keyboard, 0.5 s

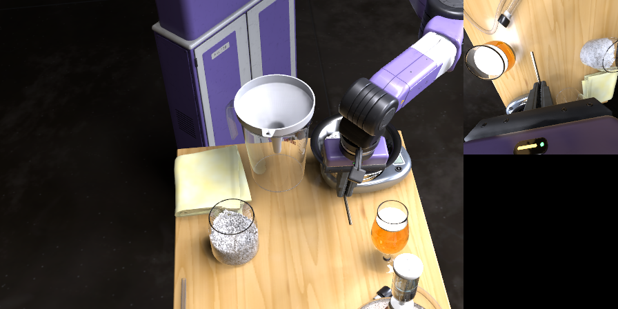R 131 1073 902, -10 98 16, -99 -9 -7, 5. Camera 1217, -6 73 68, 100 8 0

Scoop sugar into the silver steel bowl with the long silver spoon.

> d2 f14 w41 e14 l1 x5
